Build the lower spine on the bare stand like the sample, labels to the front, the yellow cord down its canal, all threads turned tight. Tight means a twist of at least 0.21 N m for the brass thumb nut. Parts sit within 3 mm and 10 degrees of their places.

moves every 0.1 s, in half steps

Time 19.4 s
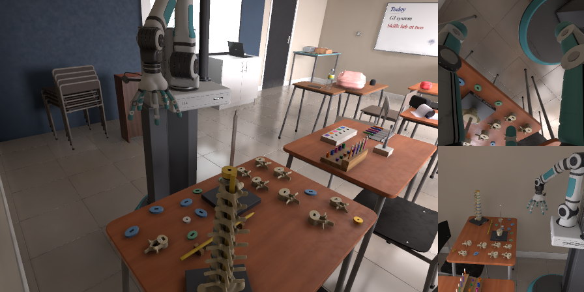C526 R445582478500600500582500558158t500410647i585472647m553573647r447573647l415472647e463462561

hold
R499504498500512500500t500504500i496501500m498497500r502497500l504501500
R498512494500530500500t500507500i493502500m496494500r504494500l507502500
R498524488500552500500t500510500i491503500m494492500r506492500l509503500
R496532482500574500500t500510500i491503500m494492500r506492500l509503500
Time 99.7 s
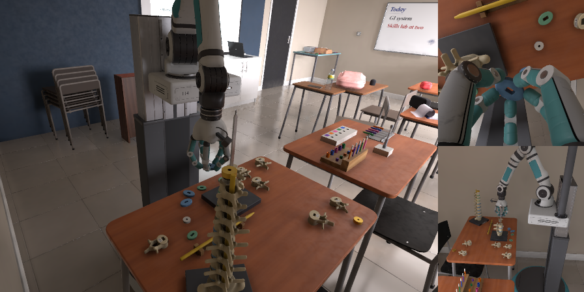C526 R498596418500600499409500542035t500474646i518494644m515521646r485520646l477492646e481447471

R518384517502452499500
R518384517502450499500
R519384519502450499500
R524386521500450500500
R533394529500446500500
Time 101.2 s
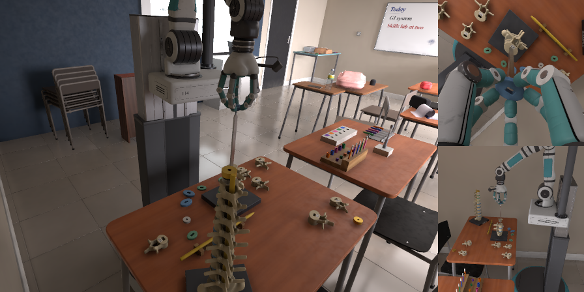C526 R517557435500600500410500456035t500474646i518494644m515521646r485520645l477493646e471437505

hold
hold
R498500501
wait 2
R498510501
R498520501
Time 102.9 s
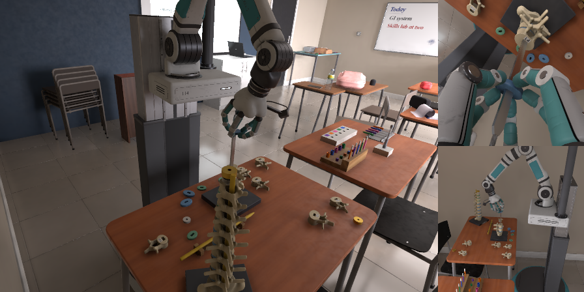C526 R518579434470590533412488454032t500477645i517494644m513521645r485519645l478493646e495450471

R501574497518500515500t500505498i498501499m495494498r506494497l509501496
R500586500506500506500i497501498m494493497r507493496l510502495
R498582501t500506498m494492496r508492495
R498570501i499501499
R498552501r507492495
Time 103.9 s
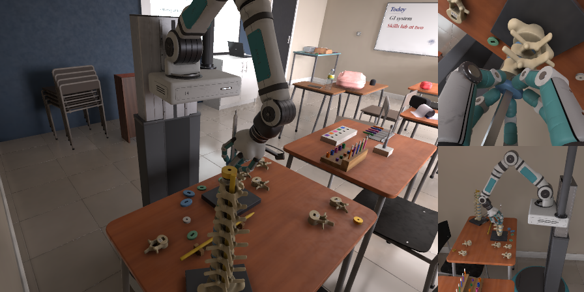C526 R519605434464584540413485453034t500476645i515495642m513522646r485520646l477494646e508468455

Rt500499500i502499500m500501499r499501500l499499500
Rt500498500i503499500m501502500r498502500l498499500
Rt500494500i508498501m504505500r497505500l493497500
Rt500490501i513496503m507507501r495508501l490496501
Ri513496504
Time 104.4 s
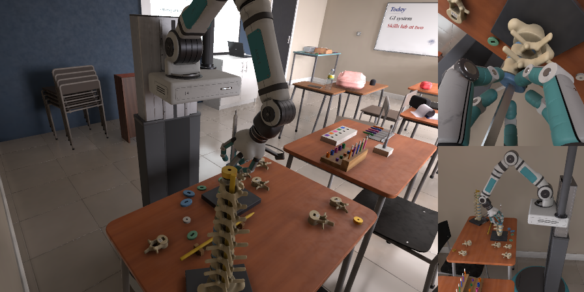C526 R518605434464584540413485453045t500470645i523492643m517526646r482524646l472491646e508468455

Rt500494501i510497503m504503501
Ri506498502
Ri505499501
Ri505499501
Ri506498501
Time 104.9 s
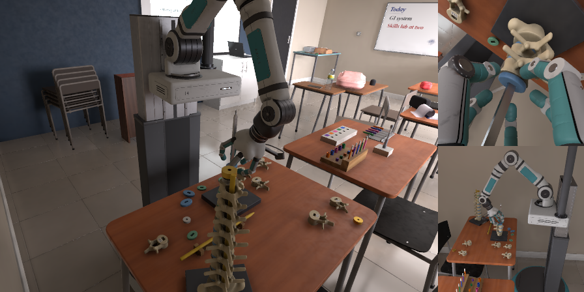C526 R518605434464584540413485453055t500464646i531490645m521529647r479528647l467489647e508468455

Ri506498502
Ri507498502l499500500
hold
R499486498499500498500i507498502
R504468494497500497500i508498502
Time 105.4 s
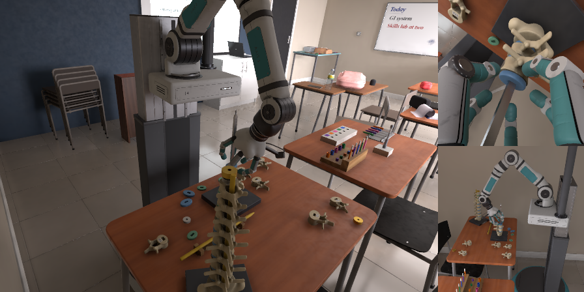C526 R519603433465585540413486453055t500464646i536488647m521529647r479528647l466489647e507467455

R521456476485500488500i503499501
R545454453475498477500t500499500i498501500m501501500r500501500
R570472446474496475500t500496500i500500499m503503500r498504500l496498500
R593500451480490477500t500493500i503499499m505506500r496506500l493497500
R607524459485486482500m504505500l494498500
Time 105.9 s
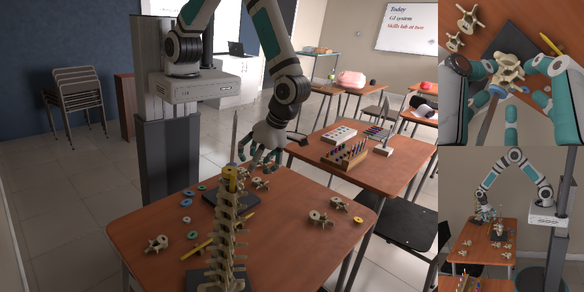C526 R537598421480596522413493451065t500459647i539488647m524533647r477533647l462487647e506461461

R609538467488486485500
R609542473492484488500
R607542474492484488500
R607542474492484488500
R609542471492484488500
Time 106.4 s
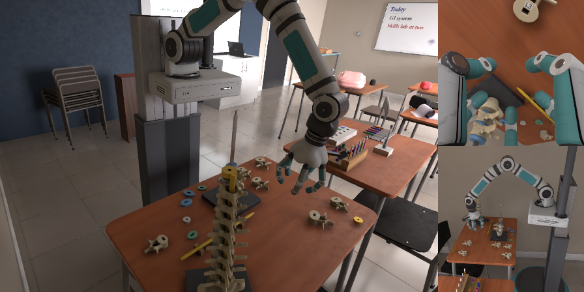C526 R567609413488598512421497439070t500457647i541487647m525535647r475535647l459487647e520475458

R609542471490484489500
R609542473490484489500
R602548476490484491500
R587554477493486492500
R558554484496490493500
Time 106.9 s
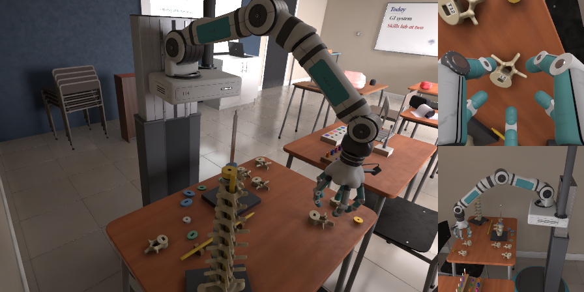C526 R595622406494600504430498429070t500457647i541487647m525535647r475535647l459487647e533497456

R527548493
R506532498497498497500
R498512501
hold
hold
hold
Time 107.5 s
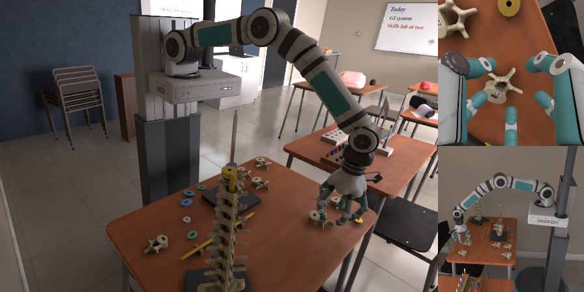C526 R597628405495600502431498428070t500457647i541487647m525535647r475535647l459487647e536504455

hold
hold
R496496499
hold
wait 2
R498514501
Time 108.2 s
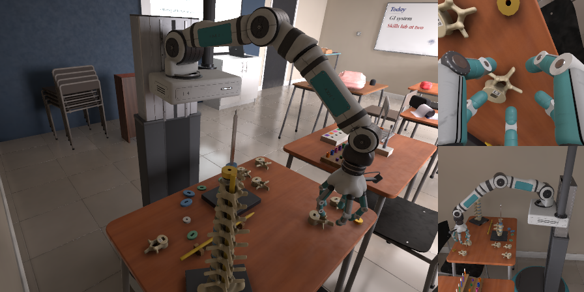C526 R597628405495600502431498428070t500457647i541487647m525535647r475535647l459487647e535504455

R496530501
R496536501
R498534501
R498532501
R498526501500500500500t500502500i498500500m499498500r501498500l502501500
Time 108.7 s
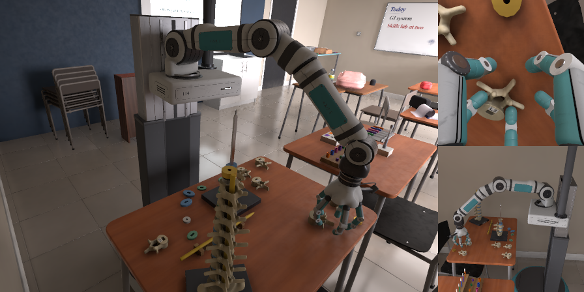C526 R597638405495600502431498428070t500457647i541487647m525535647r475535647l459487647e537511454

R496514501501500504500t500505500i495501500m497495500r503495500l506502500
R496504501504500507500t500508500i492503500m495493500r505493500l509503500
R496500501505500509500t500510500i490503500m493491500r506491500l511503500
R494500502505500509500t500511500i489504500m493491500r500500499l500500499
R491502503505500509500t500500499i499501499m499498499r501496498l503502498
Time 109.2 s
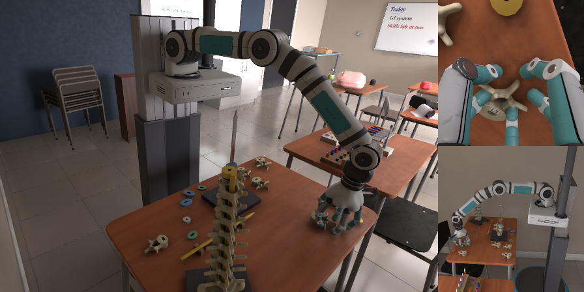C526 R596639405489599506431496428049t500470647i529491646m518525647r480530647l466487647e538518454

R491502503503500509500t500500498i497501497m498497497r503493496l507504496
R491500503503500509500t500502497i495502496m496495495r507488495l512506495
R493500504504500507500r506489496l511506496
R494498502504500505500i496501499m497496498
R496496501501500504500
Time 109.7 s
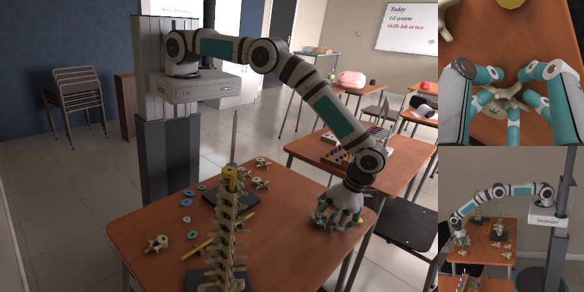C526 R595640406482598509431494427040t500472644i526491643m514520642r486527644l473487645e538523454

hold
R498496501i497501499
R498484501
R498470501
R498454501
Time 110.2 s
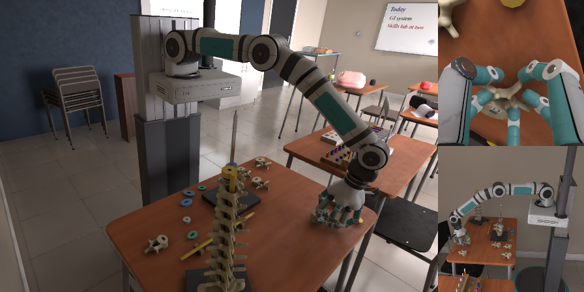C526 R595636406482598509432494427039t500472643i526491643m514519642r486527644l473486645e538521454

R496448501
R496454499
R496466499
R498480501
hold
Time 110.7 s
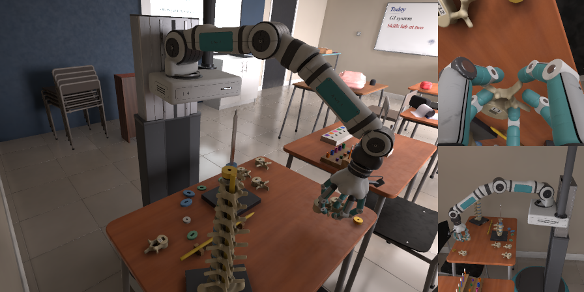C526 R595627406482598509432494427039t500472643i526491643m514519642r486527644l473486645e537513455

hold
hold
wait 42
R487480505500502500500
R475458507500506500500
R462430511500508500500
